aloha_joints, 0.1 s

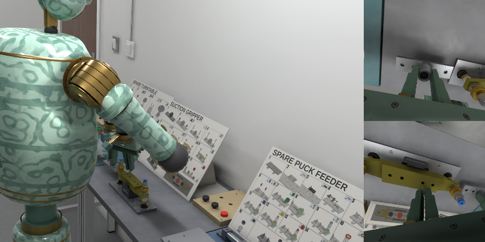R joints 48 18 -80 117 75 -121 109, 330 -11 112, 23 8 -97, -34 94 0, 5. L joints 76 39 -109 110 87 -80 -89, 371 163 70, 1 -1 -100, -18 -98 0, 23. Torso joints 408. Base. Camera -519 -1181 741, 65 70 -30, 75 -66 7
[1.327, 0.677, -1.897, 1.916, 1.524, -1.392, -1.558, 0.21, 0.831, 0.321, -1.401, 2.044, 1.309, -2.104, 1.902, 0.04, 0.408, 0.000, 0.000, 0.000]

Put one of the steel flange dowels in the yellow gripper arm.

[1.328, 0.677, -1.897, 1.917, 1.525, -1.393, -1.557, 0.12, 0.824, 0.324, -1.403, 2.041, 1.294, -2.092, 1.893, 0.00, 0.408, 0.000, 0.000, 0.000]
